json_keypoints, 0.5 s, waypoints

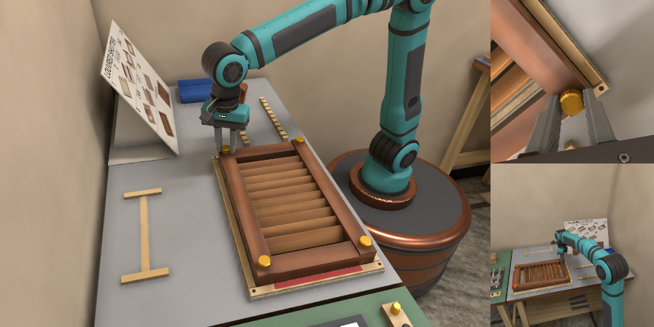R 716 221 70, 0 0 -100, 93 -38 0, 25. Camera 794 966 607, -13 -77 -62, -99 16 2
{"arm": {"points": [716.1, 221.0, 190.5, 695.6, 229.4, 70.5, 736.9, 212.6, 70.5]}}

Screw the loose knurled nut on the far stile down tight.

{"arm": {"points": [716.6, 221.3, 190.2, 711.3, 229.7, 70.2, 721.8, 212.5, 70.2]}}
